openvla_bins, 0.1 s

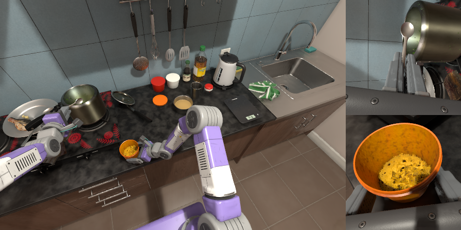R -215 203 895, -83 18 52, 22 -75 62, 86. L -448 -18 692, -21 -55 81, 4 82 57, 8. Camera 1663, 0 -64 -77

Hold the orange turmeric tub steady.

128 128 128 128 128 128 208 129 131 128 124 138 118 0
